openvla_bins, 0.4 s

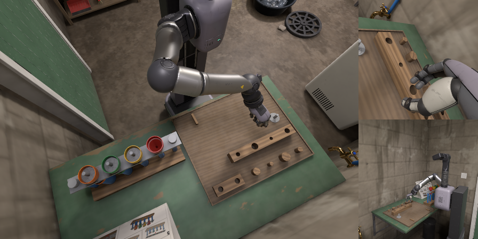R 314 -1 757, 4 35 94, 71 65 -27, 26, tips 13 20 105, 20 59 106, 5 58 105, -8 34 55. Base. Camera 869, -3 -36 -93

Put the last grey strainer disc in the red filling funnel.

194 112 160 126 113 91 81 128 128 128 128 128 128 128 128 128 128 128 128 128 128 128
